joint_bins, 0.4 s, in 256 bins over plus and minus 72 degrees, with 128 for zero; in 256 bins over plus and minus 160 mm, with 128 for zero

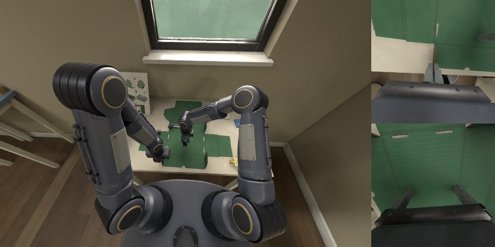R joints -13 65 20 94 -55 47 -20, 438 27 15, 0 0 -100, 100 0 0, 110. L joints -33 37 -26 140 -33 9 43, 294 153 60, 6 -1 -100, -1 -100 1, 2. Torso joints 525. Base. Head 3 54. Camera 44 4 750, 59 4 -81, 6 -100 0

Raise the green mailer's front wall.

128 128 128 128 128 128 128 255 159 127 158 104 145 173 106 1 128 128 128 128 128 128
